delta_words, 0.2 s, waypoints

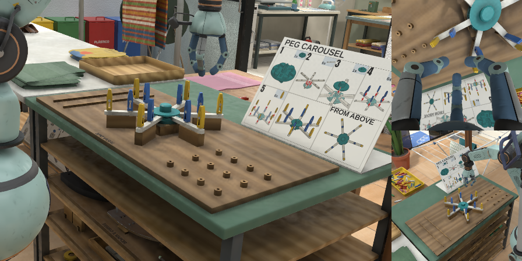R 43 261 1254, 0 100 0, 28 0 96, 31, tips 0 -24 147, 21 12 146, -19 11 146. Base. Camera 1302, 3 32 95, 100 -8 0

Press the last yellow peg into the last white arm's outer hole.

R right 22 down 17 away 32 tipaway 1 ccw 11 open 1t500500500i500499500m499501500
